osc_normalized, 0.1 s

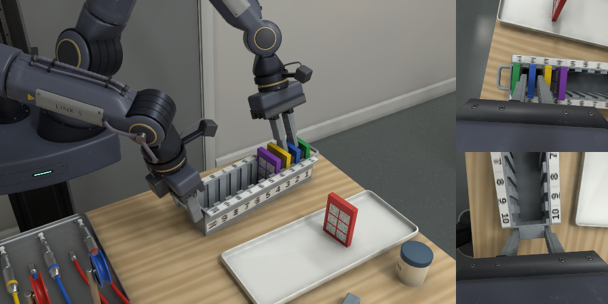R 420 320 881, -9 24 -97, 94 33 0, 43. L 332 559 914, 38 15 -91, 34 -94 -1, 19. Camera 1086 173 1486, -77 26 -58, 32 95 0

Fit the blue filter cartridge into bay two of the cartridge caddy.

[0.000, 0.000, 0.000, 0.000, 0.000, 0.000, 0.39, 0.001, 0.000, 0.059, 0.000, 0.000, 0.000, 0.66]
